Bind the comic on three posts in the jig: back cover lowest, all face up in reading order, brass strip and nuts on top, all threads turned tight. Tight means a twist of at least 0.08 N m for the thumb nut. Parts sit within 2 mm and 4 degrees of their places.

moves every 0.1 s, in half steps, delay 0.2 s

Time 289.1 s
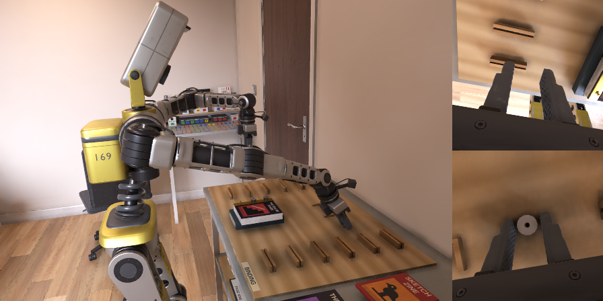C516 R600647510549587510520500402020e514573472 L521600587500600500518500402031e459545625

hold
R498488501
R496468501
R483458504499494498500
R462466512500486500500 L500500500
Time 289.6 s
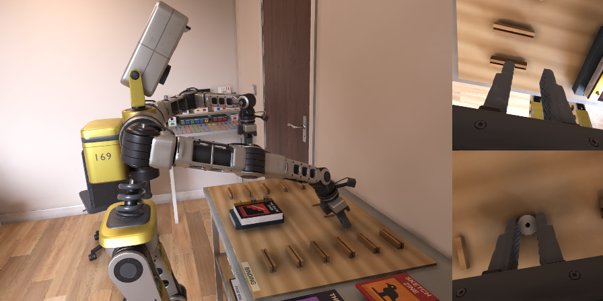C516 R599644510549587510520500402019e516569468 L521600587500600500518500402031e459545625

R447472515501482502500
R430474519501478502500
R411476525498470501500e508450448
R400478531498466501500e505462451
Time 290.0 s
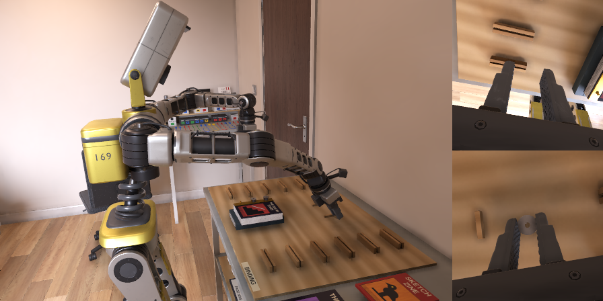C516 R588637513548586516532500405019e520556456 L521600587500600500518500402031e459545625

R396478533501466502500e500464461
R396476533501466502500e499464474
R396478533500464500500
R396476533500464500500
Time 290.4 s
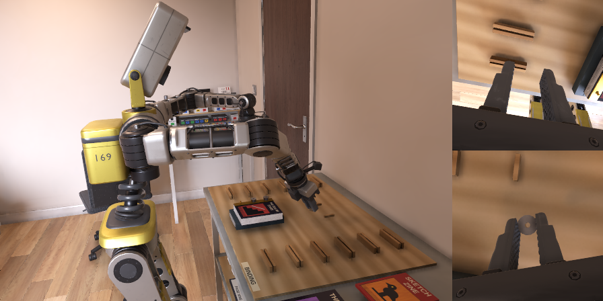C516 R566632519542587527555500416019e520547447 L521600587500600500518500402031e459545625

R397478530498466501500
R397478530498466501500
R398478532501466502500
R397478530501466502500
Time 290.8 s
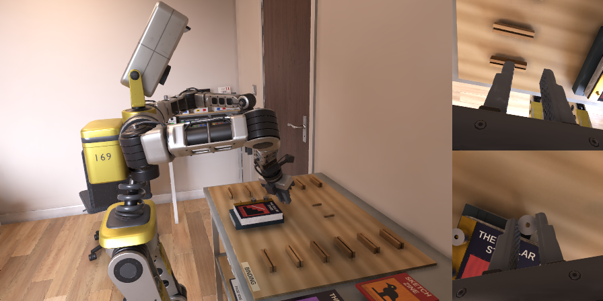C516 R546627525535587536572499431019e520543445 L521600587500600500518500402031e459545625

R398476529500466500500
R398478529500466500500
R403478528500466500500
R424488521500474500500e499486523
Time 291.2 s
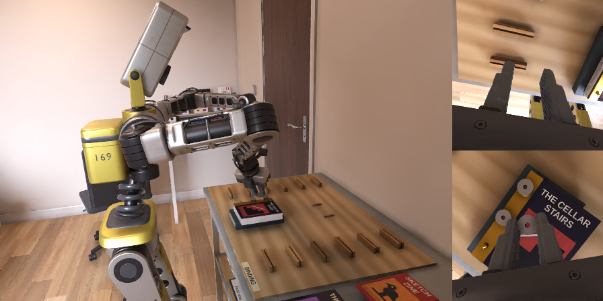C516 R521622533523586545589500455019e519538447 L521600587500600500518500402031e459545625

R455502512498486501500
R479508505501494502500
R491508501501496502500
R497504499
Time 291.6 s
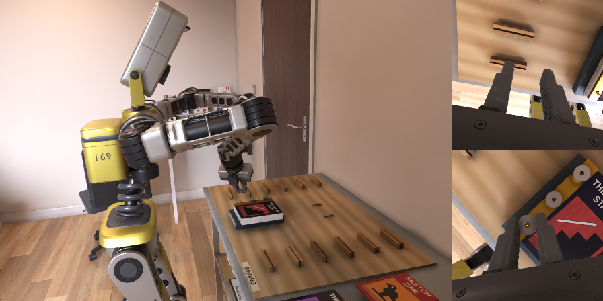C516 R509621536517587547594500467019e519537450 L521600587500600500518500402031e459545625

R498502501
hold
hold
R500502500
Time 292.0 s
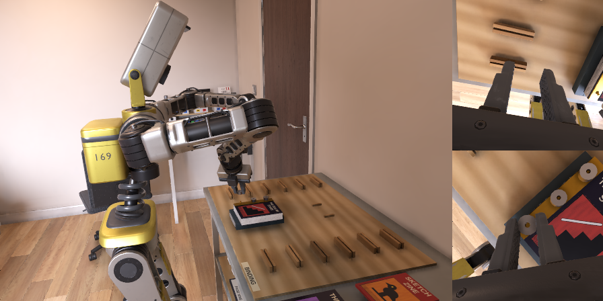C516 R509622536516587547595500468019e519538450 L521600587500600500518500402031e459545625

R501514502
R502526503
R501532502
R500530500
R500522500
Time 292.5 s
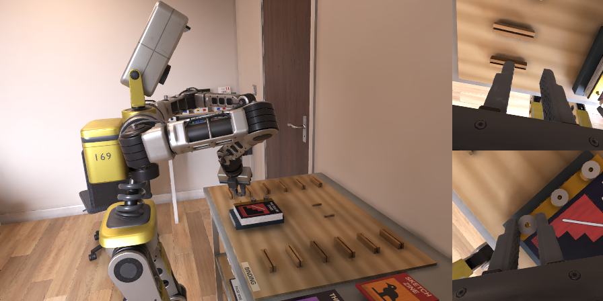C516 R509626536516587547595500468019e520542451 L521600587500600500518500402031e459545625

R500514500
R500510500
R500508500
hold
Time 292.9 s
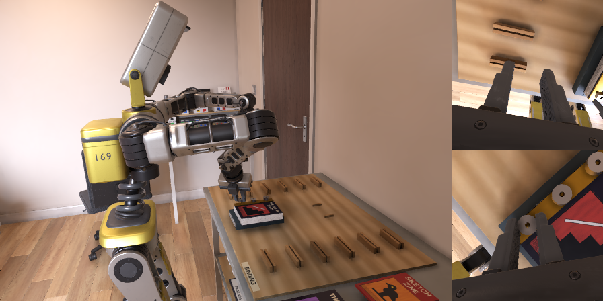C516 R509630536516587547595500468019e520545452 L521600587500600500518500402031e459545625

R500502500
hold
hold
R500502500500500500511
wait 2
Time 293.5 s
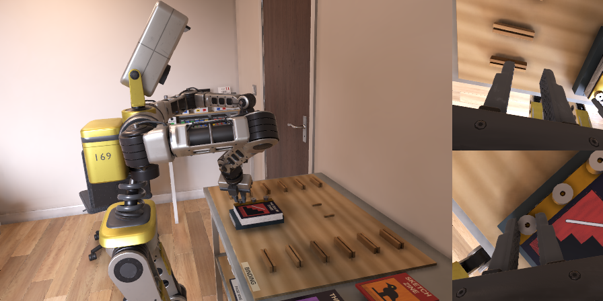C516 R509631536516586548595500468019e520546452 L521600587500600500518500402031e459545625

hold
R500500500496500501500
R500500500488500504500
R501502502480500506500
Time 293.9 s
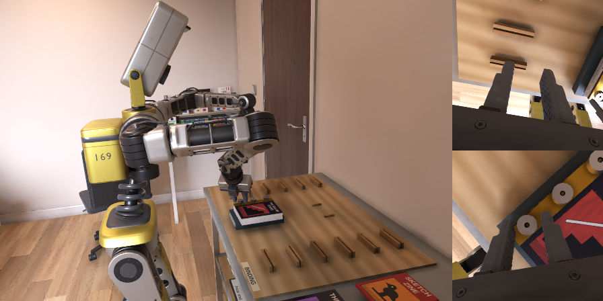C516 R509631536516587548595500468030e520546452 L521600587500600500518500402031e459545625

R501504502472500509500
R502502499468500510500
R502502499468500510500
R500502500469500512500
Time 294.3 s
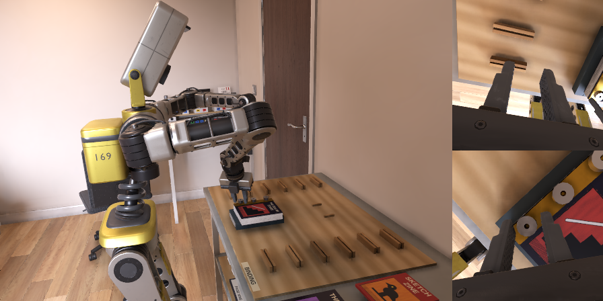C516 R509632536512593535595500468030e519540460 L521600587500600500518500402031e459545625

R497502499469500512500
R497500499472500509500
R497500499478500508500
R499500498485500506500
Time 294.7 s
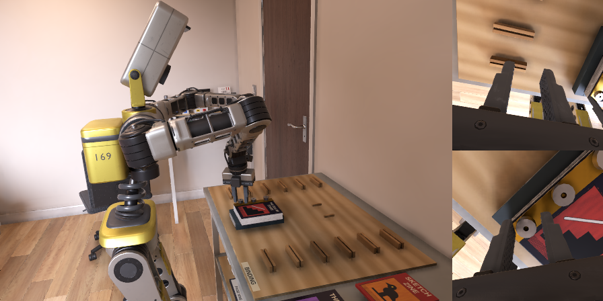C516 R509632536504599511595500468030e517539470 L521600587500600500518500402031e459545625

R500500500
hold
hold
R502500499500548500486e496488505
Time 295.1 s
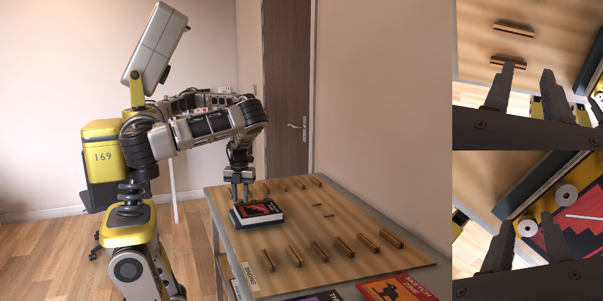C516 R509632536500600500595500468030e516541474 L521600587500600500518500402031e459545625

R502500499500594500500
R500500500500608500500
R498502501500610500500
R498502501500610500500e490480514
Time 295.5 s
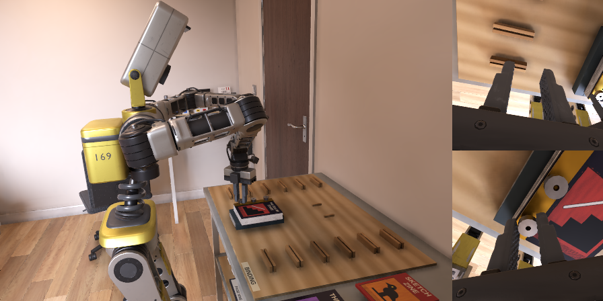C516 R509632536500600500578500438021e515539475 L521600587500600500518500402031e459545625

R498500501500610500495
R498500501500610500500e496492505
R501500502502610499500e502502496
R501500502502610499500
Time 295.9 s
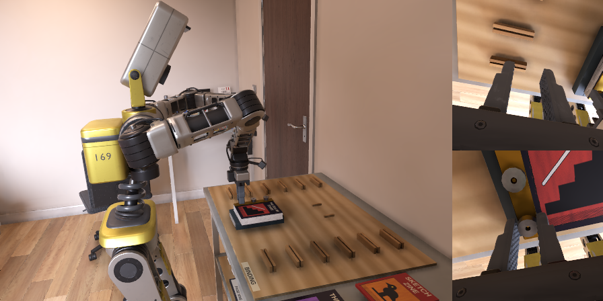C516 R509632536500600499496499400021e513535478 L521600587500600500518500402031e459545625

R501500502502612499500e504508495
R501500502500612500500
R501500502502610499500e500500500
R501500502502610499500
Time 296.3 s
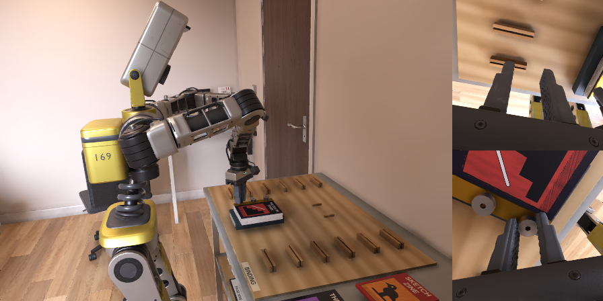C516 R509632536500600499430500428021e514535477 L521600587500600500518500402031e459545625

R501502502502610499500e498496504
R501500502500610500500e502504499
R501500502500610500500
R501500502500610500500e498496501
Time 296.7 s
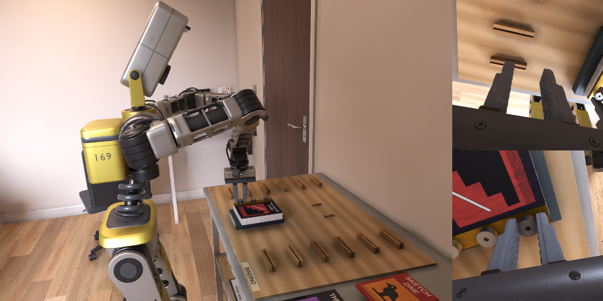C516 R509632536500600500401500514021e513535478 L521600587500600500518500402031e459545625

R501500502502610499500e503508498
R501500502502612499500
R501500502500612500500e500500500
R501500502500610500500e502504499
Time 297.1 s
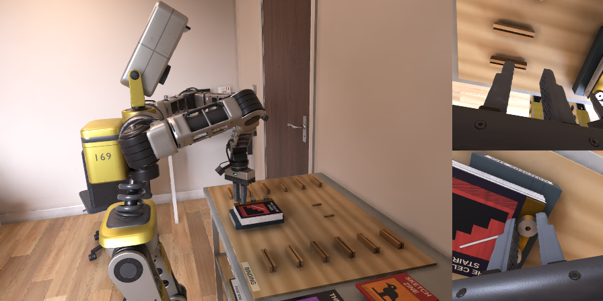C516 R509632536500600500444500583021e513535478 L521600587500600500518500402031e459545625

R501500502500602500500
R501500502502564499500
R501500502502516499510
R501500502500458500508
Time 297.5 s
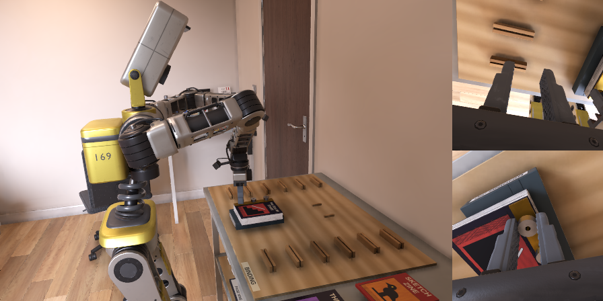C516 R509632536500600500511500599021e513535478 L521600587500600500518500402031e459545625

R500502500500412500500
R499502498500392500500
R500500500500390500500
R500500500500390500500
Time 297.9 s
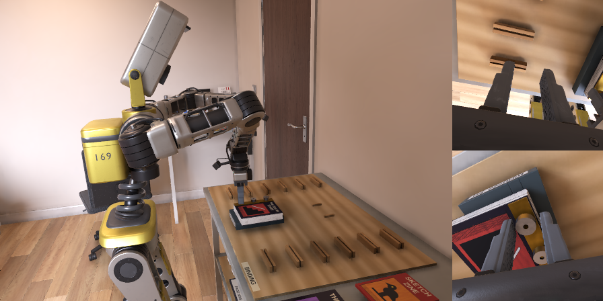C516 R509632536500600500477500597029e514537476 L521600587500600500518500402031e459545625

R500500500501390502500
R500500500500390500500
R500500500500390500500
R500500500500390500500e503506493
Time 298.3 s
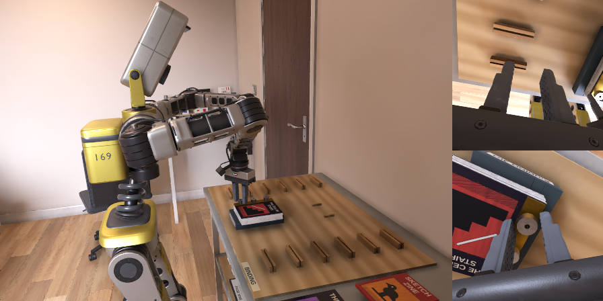C516 R509632536500600500413500549029e516541474 L521600587500600500518500402031e459545625

R502500499500390500500
R502500499500390500500
R500500500500390500500
R498500501500390500500
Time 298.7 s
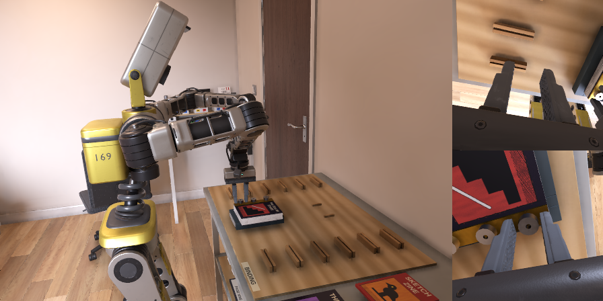C516 R509632536500600500402500478029e516542473 L521600587500600500518500402031e459545625

R498500501500390500500
R500500500500392500500e502506496
R502500499500392500500
R500500500500390500500
